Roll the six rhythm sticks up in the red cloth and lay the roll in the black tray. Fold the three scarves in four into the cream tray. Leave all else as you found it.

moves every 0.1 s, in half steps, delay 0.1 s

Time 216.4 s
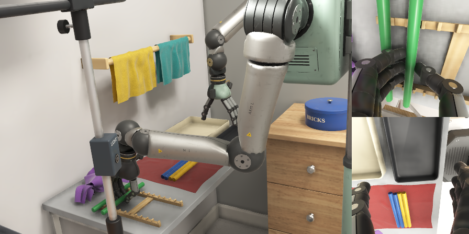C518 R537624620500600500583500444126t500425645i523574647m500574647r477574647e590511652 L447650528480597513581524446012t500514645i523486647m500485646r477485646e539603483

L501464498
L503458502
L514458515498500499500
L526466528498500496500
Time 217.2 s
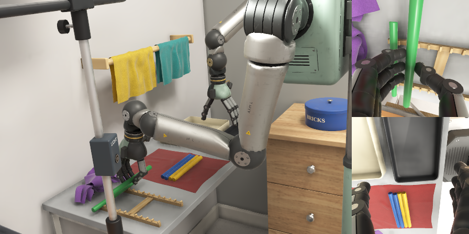C518 R537624620500600500583500444126t500425645i523574647m500574647r477574647e590511652 L456639538483598510582520446012t500514645i523486647m500485646r477485646e540602487

L558498568497500493500
L558496568497500493500
L559496569496500492500
L559496569496500492500
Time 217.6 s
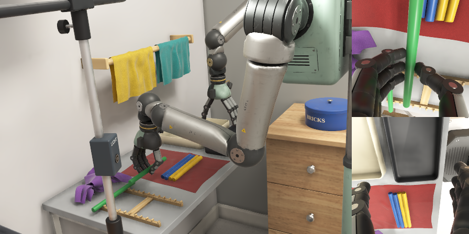C518 R537624620500600500583500444126t500425645i523574647m500574647r477574647e590511652 L468639553488599508583514446012t500514645i523486647m500485646r477485646e540602490

L558496568497500493500
L559496569497500493500
L557496565496500492500
L554500562496500492500
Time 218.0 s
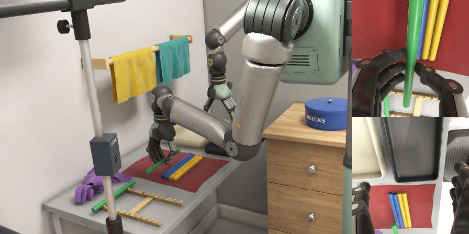C518 R537624620500600500583500444126t500425645i523574647m500574647r477574647e590511652 L481638569493600504583508445012t500514645i523486647m500485646r477485646e538600496

L542512554
L528524540500500497500
L518530527t500491497m500505498
L512532518
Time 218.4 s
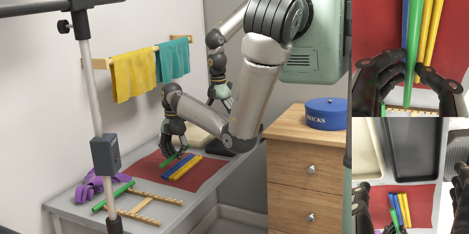C518 R537624621500600500583500444126t500425645i523574647m500574647r477574647e590511652 L491642582497600501584503445012t500514645i523486647m500485646r477485646e538597504

L506526509
L502516504
L499512502
L497510500
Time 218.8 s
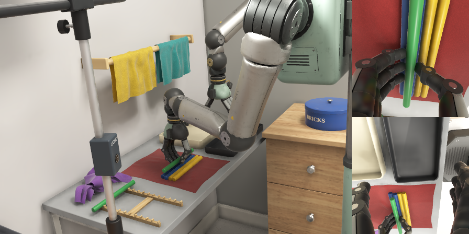C518 R537624620500600500583500444126t500425645i523574647m500574647r477574647e590511652 L492648584497600501584503445012t500515645i523486647m500485646r477485646e537597504

L498508499
L500506497
hold
hold
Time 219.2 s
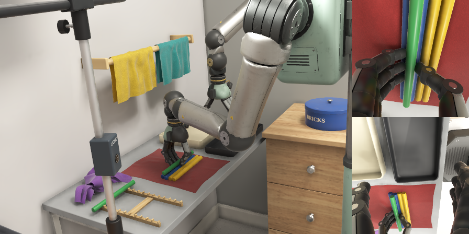C518 R537624621500600500583500444126t500425645i523574647m500574647r477574647e590511652 L492649584497600502584503445012t500515645i523486647m500485646r477485646e537597505

hold
hold
hold
L501498496
hold
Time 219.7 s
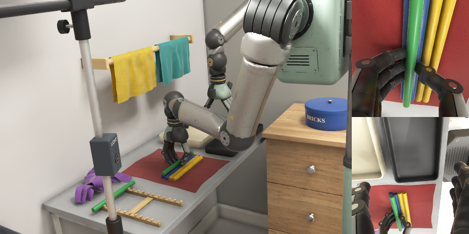C518 R537624621500600500583500444126t500425645i523574647m500574647r477574647e590511652 L492649584497600502584503445012t500515645i523486647m500485646r477485646e537597504

hold
hold
L502500497
hold
hold
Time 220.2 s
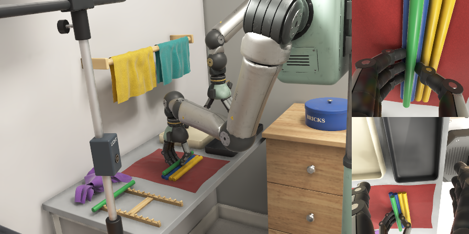C518 R537624621500600500583500444126t500425645i523574647m500574647r477574647e590511652 L492650584497600502584503445012t500515645i523486647m500485646r477485646e537597504

hold
Lt500495498i500503499m500502499r500503499
Lt500501500i500501500m500501500r500501500
Li500499500m500499500r500499500
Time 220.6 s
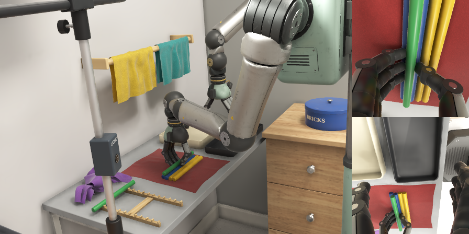C518 R537624620500600500583500444126t500425645i523574647m500574647r477574647e590511652 L492650584497600502584503445012t500515645i523485647m500485646r477485647e537597504

hold
Lt500501500i500499500m500499500r500498500
Li500498500m500498500
Lt500503500i500497500m500497500r500497500
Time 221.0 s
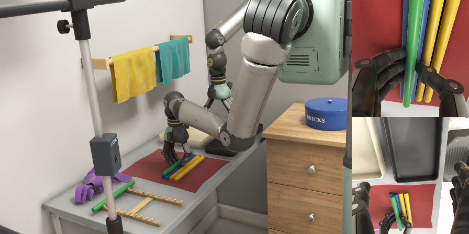C518 R537624620500600500583500444126t500425645i523574647m500574647r477574647e590511652 L492650584497600502584503445015t500516645i523484647m500484646r477484647e537597504

Lt500504500
Li500499500m500499500r500499500
Lt500503500m500501500
Lt500503500r500501500
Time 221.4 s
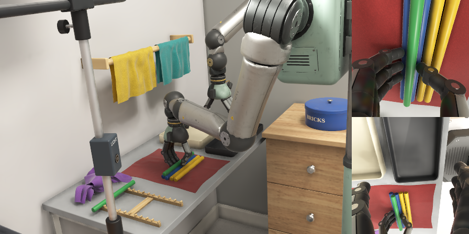C518 R537624620500600500583500444126t500425645i523574647m500574647r477574647e590511652 L492650584497600502584503445020t500519645i523482647m500481646r477481647e537597504

hold
Lt500501500
hold
hold
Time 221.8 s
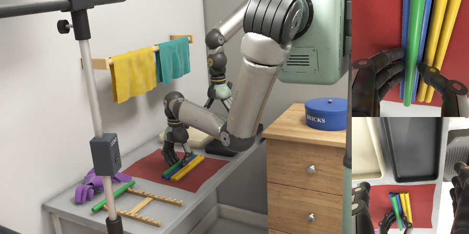C518 R537624620500600500583500444126t500425645i523574647m500574647r477574647e590511652 L492650584497600502584503445020t500521645i523482647m500483646r477482647e537597504

L500492497t500502500i500498500m500497500r500497500
L500484497t500503500
L500476497t500502500
L497470493r500499500
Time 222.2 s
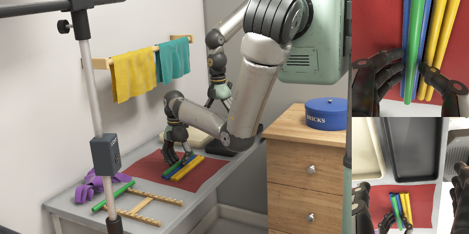C518 R537624620500600500583500444126t500425645i523574647m500574647r477574647e590511652 L492648584497600502584503445023t500522645i523481647m500481646r477480647e537597504

L485468482502500501500t500499500
L473470469502500504500
L464474460504500505500e490506473
L461476455505502506500
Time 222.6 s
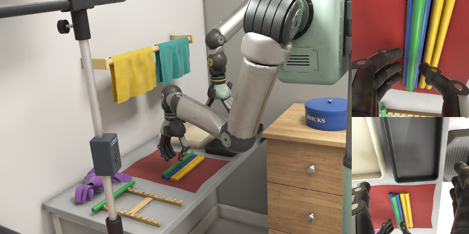C518 R537624621500600500583500444126t500425645i523574647m500574647r477574647e590511652 L488642581496600503584505445025t500522645i523480647m500480646r477480647e537598503

L452484449505502506500
L446494445503500507500
L441500441503500507500
L438500442504500505500
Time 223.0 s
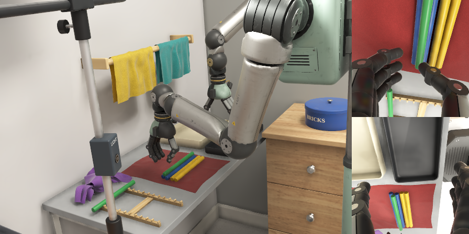C518 R537624620500600500583500444126t500425645i523574647m500574647r477574647e590511652 L478639571491599506583511445025t500522645i523480647m500480646r477480647e536599496

L438500442504500505500
L439500440503500507500
L439500440504500508500
L439502440505500506500
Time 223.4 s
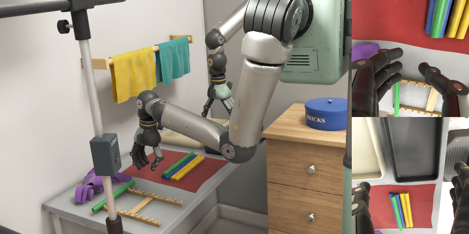C518 R537624620500600500583500444126t500425645i523574647m500574647r477574647e590511652 L462639557487599509582516445025t500522645i523480647m500480646r477480647e535600490

L440502443504500505500
L440500443503500507500
L440500443503500507500
L444504444503500507500
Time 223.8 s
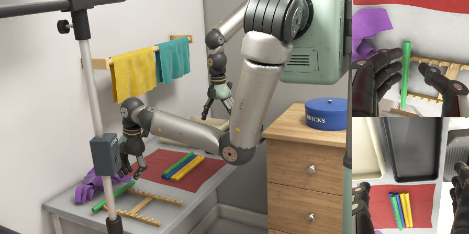C518 R537624620500600500583500444126t500425645i523574647m500574647r477574647e590511652 L450640546483598512581521446025t500522645i523480647m500480646r477480647e534600489

L455516453
L468530463
L480532476
L487530484
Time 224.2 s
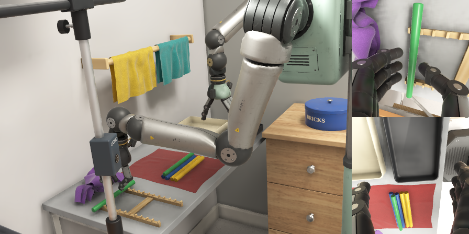C518 R537624620500600500583500444126t500425645i523574647m500574647r477574647e590511652 L440645535481597513581524446025t500522645i523480647m500480646r477480647e531600488

L495526494502500501500
L500520497
L501514498
L500510500
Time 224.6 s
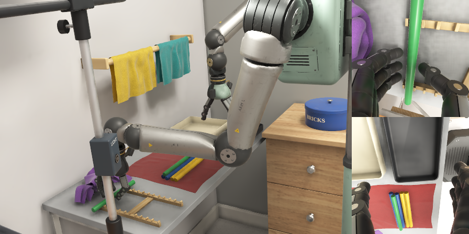C518 R537624620500600500583500444126t500425645i523574647m500574647r477574647e590511652 L438650534480597514581524446025t500522645i523480647m500480646r477480647e531600487

L500506500
hold
hold
Lt500498500i500503500m500501500r500502500
Lt500494500i500506500m500505500r500505500
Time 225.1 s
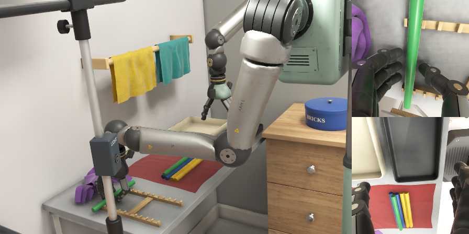C518 R537624620500600500583500444126t500425645i523574647m500574647r477574647e590511652 L438651534480597514581524446024t500522645i523480647m500480646r477480647e531600487

Lr500505500
Lt500494500i500506500m500505500r500505500
Lt500494500i500506500m500505500r500505500
Lt500497500i500501500m500505500r500505500
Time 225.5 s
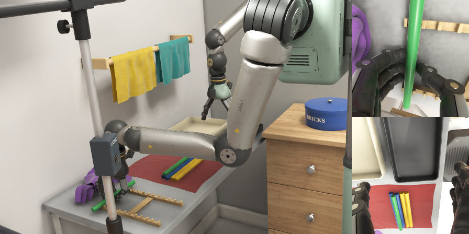C518 R537624620500600500583500444126t500425645i523574647m500574647r477574647e590511652 L438651534480597514581524446014t500516645i523486647m500485647r477485647e531600487

Li500502499m500501500r500501500
Lt500495498i500504498m500501499r500502499
Lt500491496i500506498m500503498r500503498
Lt500489495i500506498m500504498r500505498
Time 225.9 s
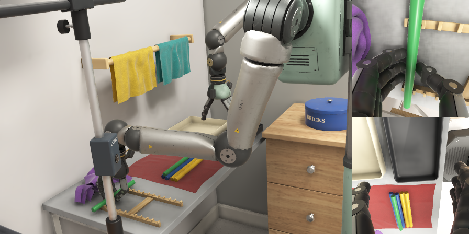C518 R537624620500600500583500444126t500425645i523574647m500574647r477574647e590511652 L438651534480597514581524446012t500516646i523486647m500486647r477486647e531600487

Lt500490496
Li500506498
hold
hold
L501488498
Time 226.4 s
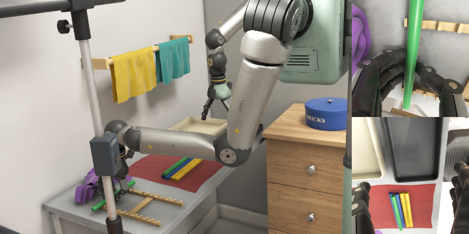C518 R537624620500600500583500444126t500425645i523574647m500574647r477574647e590511652 L438651534480597514581524446011t500515645i523487647m500486646r477486647e531600487

L501478498
L501466498
L504458501
L513458506
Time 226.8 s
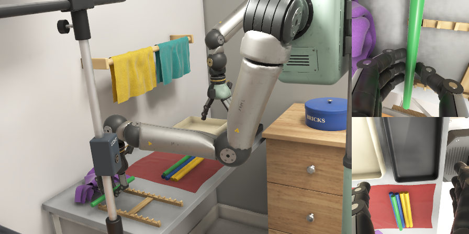C518 R537624620500600500583500444126t500425645i523574647m500574647r477574647e590511652 L438645534480597514581524446011t500515645i523487647m500486646r477486647e531600488

L526462516498500499500
L545476529498498496500
L564488541496500495500
L574496547496500495500
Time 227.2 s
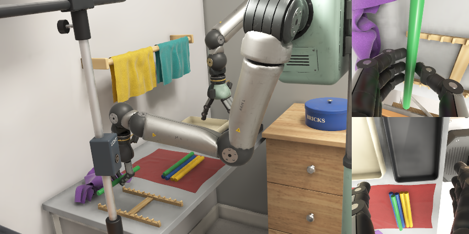C518 R537624620500600500583500444126t500425645i523574647m500574647r477574647e590511652 L445639539482597513581522446011t500515645i523487647m500486646r477486647e533600489

L573498546496500495500
L574498547496500495500
L573496546497500493500
L571496548497500493500
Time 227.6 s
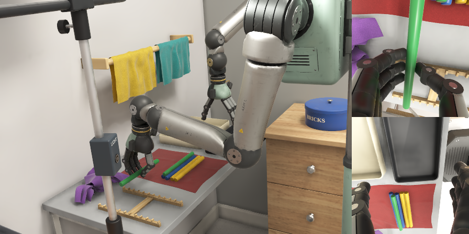C518 R537624620500600500583500444126t500425645i523574647m500574647r477574647e590511652 L463639551486599509582517446011t500515645i523487647m500486646r477486647e538602487

L573496546496500495500
L571496545496500495500
L571496545497500493500
L571496548499500494500
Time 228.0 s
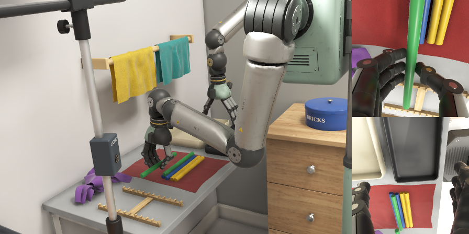C518 R537624620500600500583500444126t500425645i523574647m500574647r477574647e590511652 L477639560489599507583513445011t500515645i523487647m500486646r477486647e539602488

L574496547499500494500
L574496547496500495500
L570500547496500495500
L553510540498500496500
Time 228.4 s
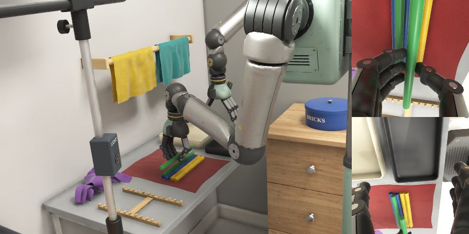C518 R537624620500600500583500444126t500425645i523574647m500574647r477574647e590511652 L493638571492600504583509445011t500515645i523487647m500486646r477486647e541602491

L533522530500500497500
L519532525
L511534520
L505526511
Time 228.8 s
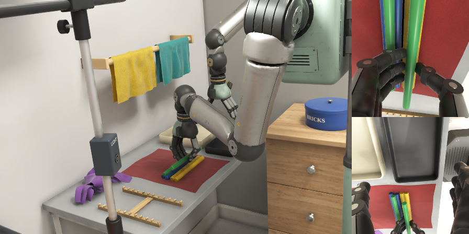C518 R537624620500600500583500444126t500425645i523574647m500574647r477574647e590511652 L500645578494600503583507445011t500515645i523487647m500486646r477486647e541601495

L502516504
L500512500
L498510499
L498508499
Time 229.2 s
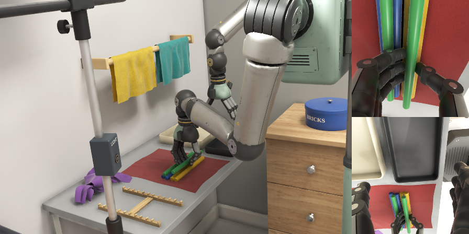C518 R537624620500600500583500444126t500425645i523574647m500574647r477574647e590511652 L500648579494600503583507445011t500515645i523487647m500486646r477486647e541601495

L501506498
hold
hold
L500498497
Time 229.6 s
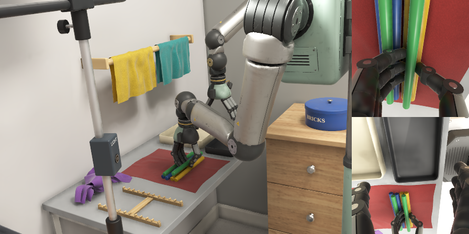C518 R537624621500600500583500444126t500425645i523574647m500574647r477574647e590511652 L500649579494600504583507445011t500515645i523487647m500486646r477486647e541601495

hold
Lt500494497i500505498m500503499r500504498
Lt500498500i500502500m500501500r500501500
Lt500501500i500499500m500499500r500499500
hold
Li500499500m500499500r500499500
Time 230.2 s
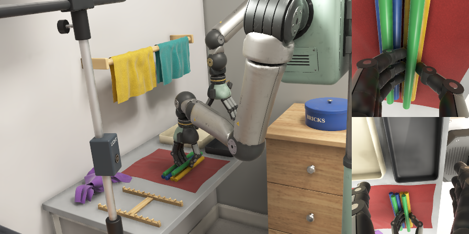C518 R537624621500600500583500444126t500425645i523574647m500574647r477574647e590511652 L500649579494600504583507445014t500516646i523486647m500485647r477485647e541601495

Lt500501500i500499500m500499500r500499500
Lt500503500i500497500m500497500r500497500
hold
hold
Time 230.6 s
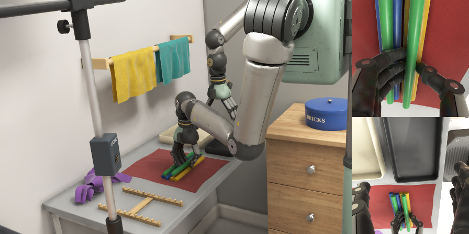C518 R537624620500600500583500444126t500425645i523574647m500574647r477574647e590511652 L500649579494600504583507445016t500517646i523484647m500484647r477484647e541601495

Lm500501500
Lm500501500r500501500
Li500500499r500501500
hold
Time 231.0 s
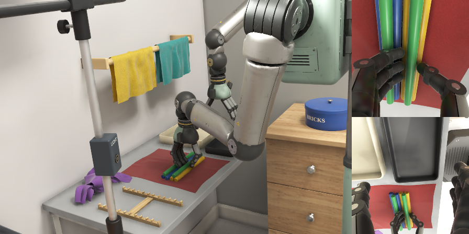C518 R537624620500600500583500444126t500425645i523574647m500574647r477574647e590511652 L500649579494600504583507445019t500519645i523483647m500483647r477483647e541601495

hold
L500492497
L501486498
L502480497
L502474494
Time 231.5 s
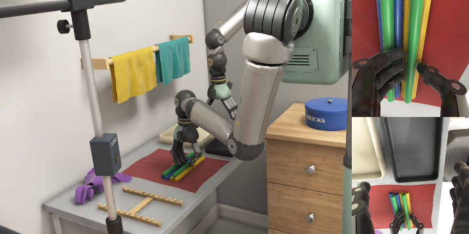C518 R537624620500600500583500444126t500425645i523574647m500574647r477574647e590511652 L500647579494600504583507445019t500519645i523483646m500483647r477483647e541601496

L500472486
L502476472
L506484453502500501500
L508492437503500502500
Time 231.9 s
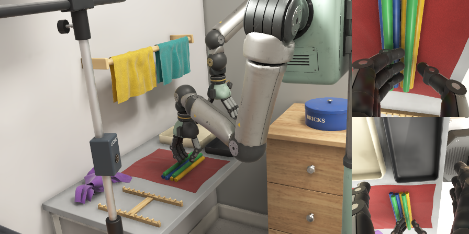C518 R537624621500600500583500444126t500425645i523574647m500574647r477574647e590511652 L500642575494600504583507445019t500519645i523483646m500483647r477483647e542601494

L508498430
L507498431500500503500e530510450
L503498443500500503500e526506460
L503498461e516504470
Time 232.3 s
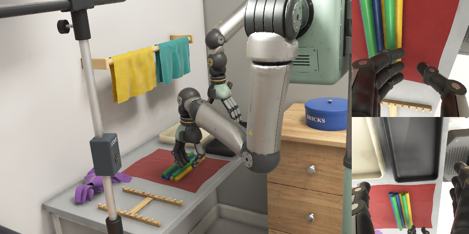C518 R537624620500600500583500444126t500425645i523574647m500574647r477574647e590511652 L502641561492600506583510445019t500519645i523483646m500483647r477483647e548604482

L502498480
L503500492500500500500
L501498498
hold
